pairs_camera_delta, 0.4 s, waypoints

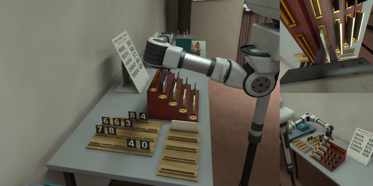R 136 -60 1268, 0 96 27, 97 6 -22, 17. Base. Camera 664, -4 -90 -43

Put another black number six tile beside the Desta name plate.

position x=-1 y=-18 z=-9 rotation rx=-0.2 ry=-0.3 rz=+0.2 | base forward=-1 left=+0 turn_left=+0.0
